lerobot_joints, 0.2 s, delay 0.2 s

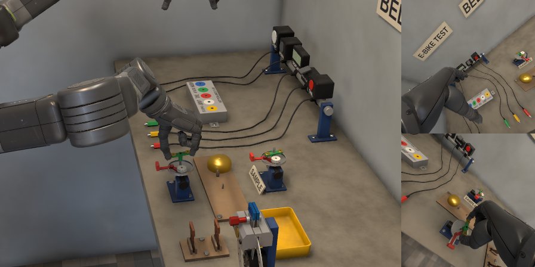R joints 122 29 -113 114 -113 63 -96, 501 -51 105, 0 0 -100, 98 18 0, 25, tips 15 18 124, 15 72 125, 7 43 67, -10 41 60, -21 40 55. L joints 117 44 -69 89 77 -98 42, 556 237 338, 0 0 -100, -100 0 0, 96, tips 15 12 123, 21 -106 124, 4 -106 125, -13 -107 122, -28 -104 102. Torso joints 201. Base. Camera 339 -1277 884, 14 85 -51, 99 -15 2
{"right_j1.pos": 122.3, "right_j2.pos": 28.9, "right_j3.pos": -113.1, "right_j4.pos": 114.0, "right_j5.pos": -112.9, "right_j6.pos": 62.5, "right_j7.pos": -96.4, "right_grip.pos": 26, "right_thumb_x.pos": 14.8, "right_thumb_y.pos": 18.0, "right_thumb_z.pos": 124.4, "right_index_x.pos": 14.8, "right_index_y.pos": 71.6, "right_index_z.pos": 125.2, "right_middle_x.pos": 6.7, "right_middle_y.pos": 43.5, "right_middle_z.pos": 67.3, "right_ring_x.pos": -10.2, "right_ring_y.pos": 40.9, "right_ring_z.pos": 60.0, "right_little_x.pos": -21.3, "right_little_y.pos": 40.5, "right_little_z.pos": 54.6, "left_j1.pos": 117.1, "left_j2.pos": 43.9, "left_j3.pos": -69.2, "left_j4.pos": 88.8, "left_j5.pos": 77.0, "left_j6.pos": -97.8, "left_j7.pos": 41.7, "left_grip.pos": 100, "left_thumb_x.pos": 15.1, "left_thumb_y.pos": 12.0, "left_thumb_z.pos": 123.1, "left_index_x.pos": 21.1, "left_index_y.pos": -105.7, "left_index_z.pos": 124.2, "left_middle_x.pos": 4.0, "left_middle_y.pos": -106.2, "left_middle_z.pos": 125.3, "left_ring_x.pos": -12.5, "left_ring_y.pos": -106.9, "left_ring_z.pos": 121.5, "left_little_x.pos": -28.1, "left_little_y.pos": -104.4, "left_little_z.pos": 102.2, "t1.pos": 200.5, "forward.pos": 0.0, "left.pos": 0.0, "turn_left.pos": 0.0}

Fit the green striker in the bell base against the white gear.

{"right_j1.pos": 121.2, "right_j2.pos": 28.7, "right_j3.pos": -113.6, "right_j4.pos": 114.1, "right_j5.pos": -114.6, "right_j6.pos": 62.2, "right_j7.pos": -95.4, "right_grip.pos": 10, "right_thumb_x.pos": 15.1, "right_thumb_y.pos": 23.8, "right_thumb_z.pos": 123.8, "right_index_x.pos": 15.0, "right_index_y.pos": 65.9, "right_index_z.pos": 124.3, "right_middle_x.pos": 6.7, "right_middle_y.pos": 43.5, "right_middle_z.pos": 67.6, "right_ring_x.pos": -10.0, "right_ring_y.pos": 40.6, "right_ring_z.pos": 60.2, "right_little_x.pos": -20.4, "right_little_y.pos": 40.2, "right_little_z.pos": 55.1, "left_j1.pos": 117.1, "left_j2.pos": 43.9, "left_j3.pos": -69.2, "left_j4.pos": 88.8, "left_j5.pos": 77.0, "left_j6.pos": -97.8, "left_j7.pos": 41.7, "left_grip.pos": 100, "left_thumb_x.pos": 15.1, "left_thumb_y.pos": 12.0, "left_thumb_z.pos": 123.1, "left_index_x.pos": 21.1, "left_index_y.pos": -105.6, "left_index_z.pos": 124.2, "left_middle_x.pos": 4.0, "left_middle_y.pos": -106.2, "left_middle_z.pos": 125.3, "left_ring_x.pos": -12.5, "left_ring_y.pos": -106.9, "left_ring_z.pos": 121.5, "left_little_x.pos": -28.1, "left_little_y.pos": -104.4, "left_little_z.pos": 102.2, "t1.pos": 200.6, "forward.pos": 0.1, "left.pos": 0.0, "turn_left.pos": 0.0}
